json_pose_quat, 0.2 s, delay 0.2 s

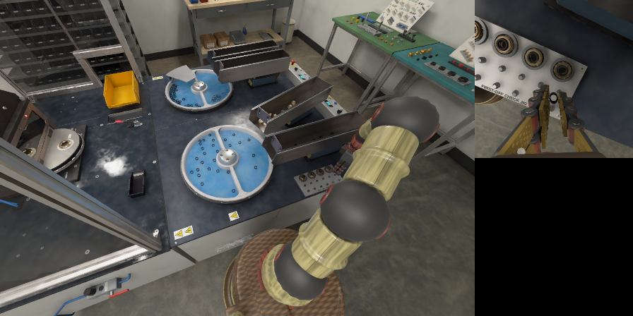R 364 -522 50, 0 2 -100, 45 -89 -2, 13. Base. Camera 44 160 903, 55 -19 -81, -33 -94 0
{"arm": {"position": [0.364, -0.522, 0.050], "rotation": [0.010, -0.973, -0.231, -0.001], "gripper": 0.013}, "base": [0.000, 0.000, 0.000]}

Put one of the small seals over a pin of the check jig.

{"arm": {"position": [0.364, -0.534, 0.022], "rotation": [0.001, -0.972, -0.235, 0.001]}}
